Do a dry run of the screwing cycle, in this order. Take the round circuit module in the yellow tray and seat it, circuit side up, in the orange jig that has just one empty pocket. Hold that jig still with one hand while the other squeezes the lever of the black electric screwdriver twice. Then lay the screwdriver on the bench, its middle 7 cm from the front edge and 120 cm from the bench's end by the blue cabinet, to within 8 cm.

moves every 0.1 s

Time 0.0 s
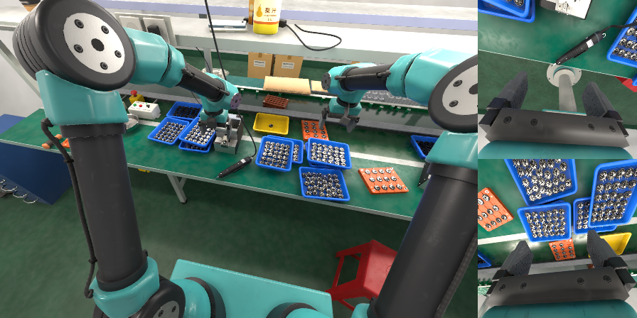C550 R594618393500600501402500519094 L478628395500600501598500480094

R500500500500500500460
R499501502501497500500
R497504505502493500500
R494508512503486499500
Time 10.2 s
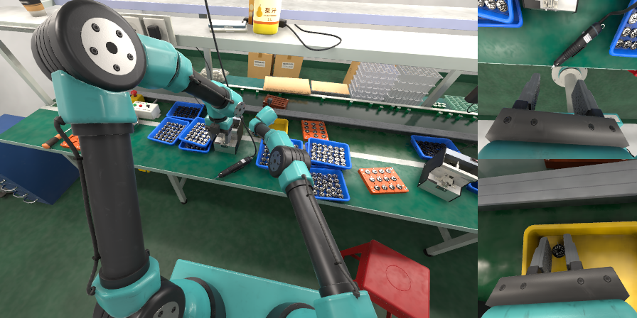C550 R538677479505570571600500492024 L482634394500600501594500465056

R500497500 L501503499500502500500
R500491500 L504507498500505500500
R503483499 L508512497500509500500
R509476496499502500500 L511517496500513500500
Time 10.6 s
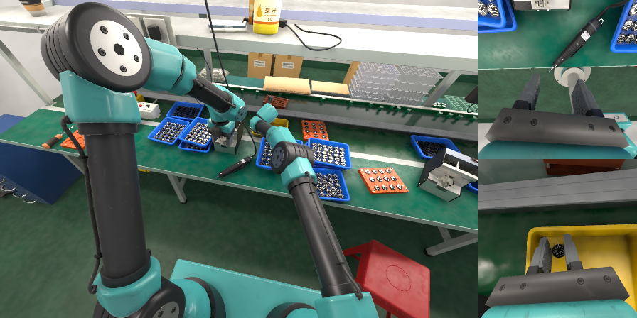C550 R539672479506570571600500492024 L484638393500600501589500455056

R520478491498505501500 L512520496500515500500
R533489486497508501500 L513522495500516500500
R542499482497510501500 L513521495500516500500
R544501481497510501500 L513521496500516500500
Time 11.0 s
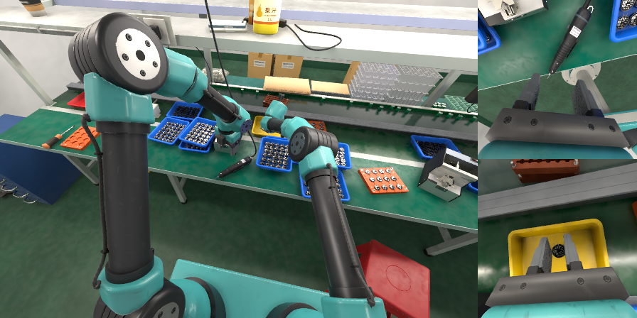C550 R554668472514573567598501479024 L490648391500600501576500435056

R545501480497510501500 L513522496500516500500
R543501481497510501500 L511523496499516500500
R544501481497511501500 L509524496500513500500
R544500481497511501500 L507528497500507500500
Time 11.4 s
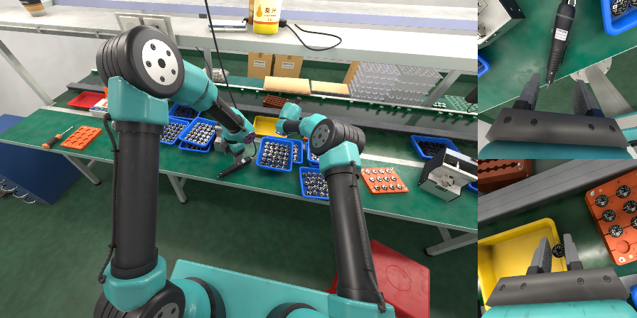C550 R574668464523576561593501464024 L494658389500600500560500420056

R543500481498510501500 L504528499500503500500
R544501481498510500500 L501527500
R542501482498510500500 L500519500
R540500482498510500500 L500509500
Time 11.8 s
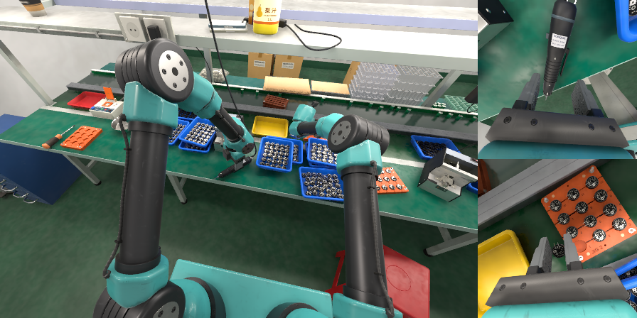C550 R593668456531578555586501450024 L495668389500600500559500419056

R533504485499508500500 L500503500
R520510491499505500500
R509512496499503500500 L500500500
R503507499
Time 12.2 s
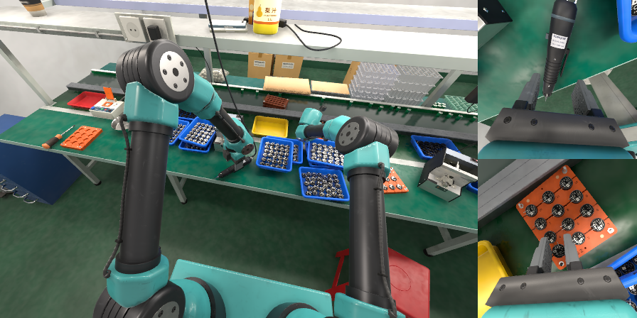C550 R601672452535578551583500443024 L495669389500600500559500419056

R501502500
hold
hold
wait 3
R498503499 L502504503500501500496
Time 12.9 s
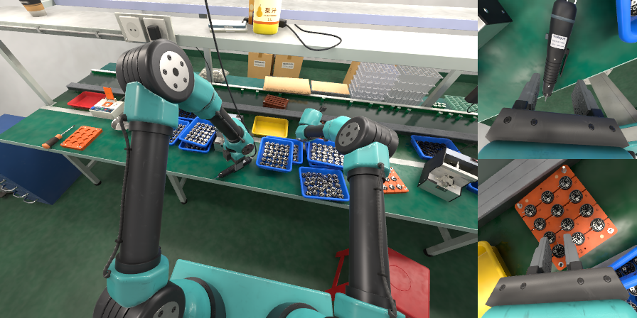C550 R601672452535578551582500443024 L495669389500600500559500419056

R497505499 L504508506
R498506499 L506514510500502500500
R499505499 L507518511500503500500
R500506500 L505520508
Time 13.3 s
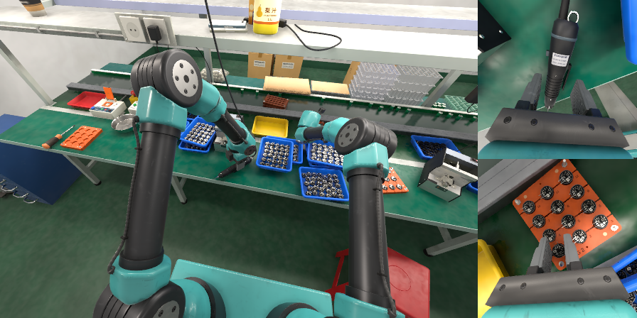C550 R600675452535578551582500443024 L498676393500600500556500417052

R500505500 L502519503
R500504500 L501516501
R500502500500500500506 L500514500
L500508500
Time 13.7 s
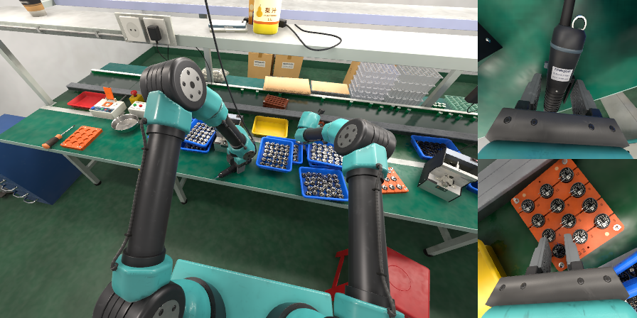C550 R600676452535578551583500444029 L498682393500600500556500417052

L500503500
hold
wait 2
R500502500499500500500
R501504500497500502500
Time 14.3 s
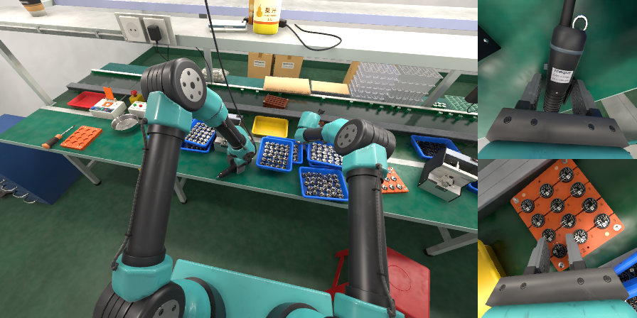C550 R600676452535579551583500444030 L498683393500600500556500417052

R501506500497500502500
R500506500498500501500
hold
hold
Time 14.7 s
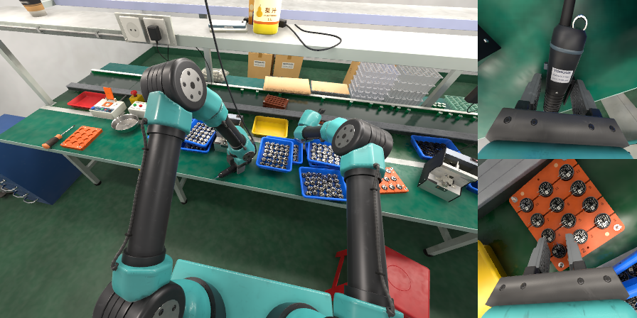C550 R600676452533581549583500444030 L498683393500600500556500417052

L500500500500500500485
hold
hold
hold
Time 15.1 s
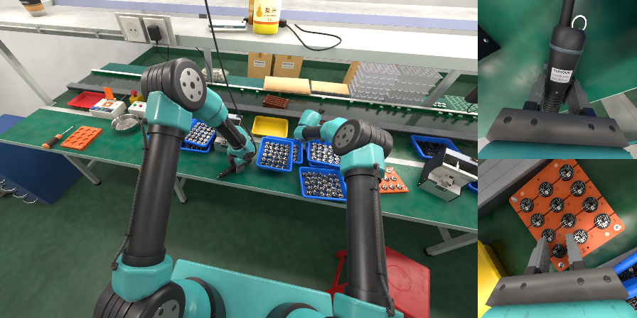C550 R600676452533581549583500444030 L498683393500600500556500417039

R500505500
hold
L500499500
L500495500
L500488500
L500479500
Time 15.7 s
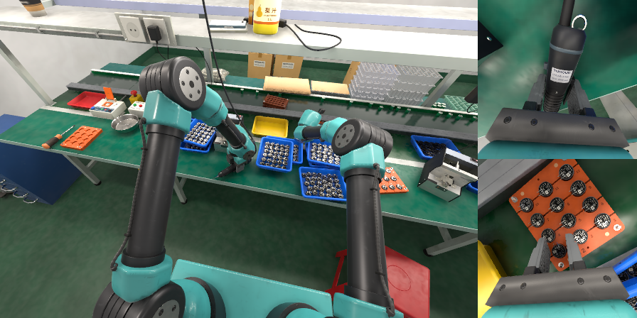C550 R600676452533581549583500444030 L498680393500600500556500417039

L501473500
L501476500
L500483500
L500491500
